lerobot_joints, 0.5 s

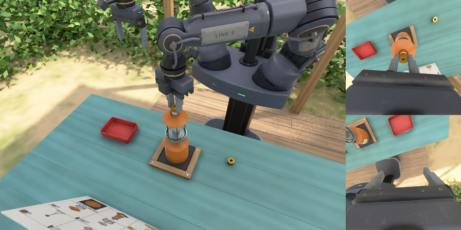R joints -11 6 -18 93 -18 80 -4, 401 -330 371, 0 0 -100, 0 -100 0, 110. L joints -16 56 32 62 -42 84 -142, 531 -45 280, 0 0 -100, 20 98 0, 25. Torso joints 540. Base. Camera 894 230 710, -55 -43 -72, -59 81 -4
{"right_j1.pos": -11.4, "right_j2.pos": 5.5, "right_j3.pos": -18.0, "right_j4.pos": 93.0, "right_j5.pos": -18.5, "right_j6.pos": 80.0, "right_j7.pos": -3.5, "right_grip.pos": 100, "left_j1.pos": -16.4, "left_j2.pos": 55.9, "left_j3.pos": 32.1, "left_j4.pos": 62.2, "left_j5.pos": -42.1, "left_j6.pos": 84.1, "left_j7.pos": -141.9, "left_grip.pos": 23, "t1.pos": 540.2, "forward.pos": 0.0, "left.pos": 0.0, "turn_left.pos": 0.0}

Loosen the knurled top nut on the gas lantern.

{"right_j1.pos": -11.4, "right_j2.pos": 5.5, "right_j3.pos": -18.0, "right_j4.pos": 93.0, "right_j5.pos": -18.5, "right_j6.pos": 80.0, "right_j7.pos": -3.5, "right_grip.pos": 100, "left_j1.pos": -21.7, "left_j2.pos": 53.6, "left_j3.pos": 20.3, "left_j4.pos": 62.2, "left_j5.pos": -33.0, "left_j6.pos": 80.9, "left_j7.pos": -83.5, "left_grip.pos": 0, "t1.pos": 540.2, "forward.pos": 0.0, "left.pos": 0.0, "turn_left.pos": 0.0}
